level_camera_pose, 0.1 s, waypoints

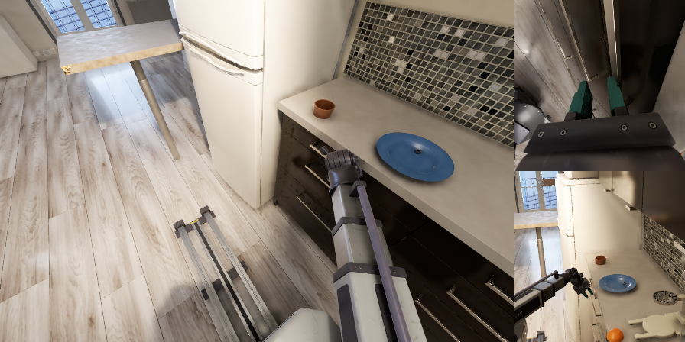R 317 560 436, 45 84 31, 69 -55 48, 27. Base. Camera 1361, 0 76 65, 100 0 0
R579640359545584531569445548027 B500500500

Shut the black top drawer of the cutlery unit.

R577640357545584531569445548067
